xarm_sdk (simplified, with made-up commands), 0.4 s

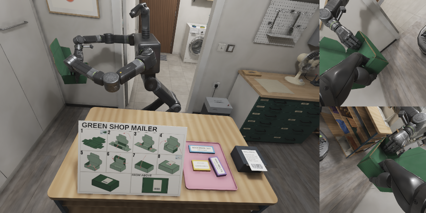R 556 -119 924, 22 4 -97, -16 99 0, 3, tips 15 48 124, 21 68 124, 4 66 125, -13 64 120, -27 66 109. L 545 119 924, 22 -2 -97, 11 99 0, 3, tips 15 -40 123, 21 -59 124, 4 -58 123, -12 -56 122, -27 -59 109. Base. Camera 268 1293 1564, -26 -75 -61, -96 25 10
right.set_servo_cartesian([556.3, -119.5, 923.9, 179.9, 12.9, -170.9])
right.set_gripper_position(31)
right.move_thumb(15.2, 48.5, 123.8)
right.move_index(20.5, 67.8, 124.0)
right.move_middle(4.1, 66.2, 125.0)
right.move_ring(-12.6, 63.7, 120.3)
right.move_little(-27.4, 66.4, 109.5)
left.set_servo_cartesian([544.6, 118.8, 923.8, 179.9, 13.0, 173.5])
left.set_gripper_position(31)
left.move_thumb(15.0, -40.0, 122.7)
left.move_index(21.0, -59.3, 124.1)
left.move_middle(4.1, -57.7, 123.1)
left.move_ring(-12.0, -56.3, 121.5)
left.move_little(-27.4, -59.2, 109.3)
base.move(0.0, 0.0, 0.0)

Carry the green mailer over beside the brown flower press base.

right.set_servo_cartesian([555.9, -117.8, 924.2, 179.7, 13.0, -171.1])
right.set_gripper_position(0)
right.move_thumb(16.2, 73.5, 110.7)
right.move_index(20.2, 52.8, 119.1)
right.move_middle(3.7, 60.0, 122.7)
right.move_ring(-11.9, 58.4, 118.6)
right.move_little(-27.3, 66.3, 109.5)
left.set_servo_cartesian([544.6, 118.1, 924.4, 180.0, 13.1, 173.6])
left.set_gripper_position(2)
left.move_thumb(17.0, -64.3, 111.6)
left.move_index(20.1, -45.0, 118.3)
left.move_middle(4.5, -48.6, 118.1)
left.move_ring(-11.6, -53.6, 120.6)
left.move_little(-27.3, -59.6, 109.3)
base.move(-8.1, 12.5, -4.5)
